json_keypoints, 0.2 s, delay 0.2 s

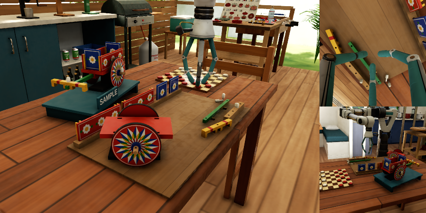R 505 -385 132, 0 1 -100, 53 -85 -1, 28, tips 0 -20 199, 17 10 200, -18 10 199. Base. Camera 80 358 410, 57 -72 -41, -78 -63 2
{"arm": {"points": [504.9, -385.6, 251.9, 492.2, -364.3, 132.1, 517.4, -404.9, 131.7], "thumb": [0.0, -20.3, 199.4], "index": [17.5, 10.3, 199.7], "middle": [-17.7, 10.0, 199.5]}, "base": [0.0, 0.0, 0.000]}

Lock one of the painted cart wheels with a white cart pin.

{"arm": {"points": [493.1, -511.9, 225.3, 480.5, -491.1, 105.4, 504.3, -532.6, 105.3], "thumb": [0.0, -20.9, 199.0], "index": [17.2, 10.4, 199.8], "middle": [-17.5, 10.0, 199.4]}, "base": [0.0, -0.2, 0.000]}
